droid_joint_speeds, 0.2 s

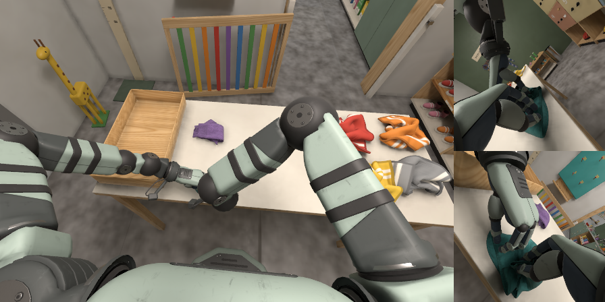R joints 98 -16 53 109 67 38 29, 380 56 35, 0 0 -100, 99 14 0, 2, tips 13 28 105, 18 42 105, 5 43 106, -10 39 103. L joints 91 48 36 106 -9 -23 -124, 373 112 22, 1 -35 -94, 2 94 -35, 6, tips 13 -30 104, 18 -48 105, 3 -49 106, -11 -49 102. Torso joints 748. Base. Head 5 58. Camera 123 8 687, 52 5 -85, 9 -100 0

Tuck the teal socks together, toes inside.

[0.02, 0.01, 0.02, 0.02, 0.01, -0.01, 0.01, 1.00, 0.000, 0.000, 0.000, 0.000, 0.000, 0.000, 0.000, 0.000, 0.000, 0.000, 0.000, 0.000, 0.00, 0.00, 0.00, 0.00, 0.00, 0.00, 0.00, 0.93, 0.000, 0.000, 0.000, 0.000, 0.000, 0.000, 0.000, 0.000, 0.000, 0.000, 0.000, 0.000, 0.000, 0.000, 0.000, 0.00, 0.00, 0.00]
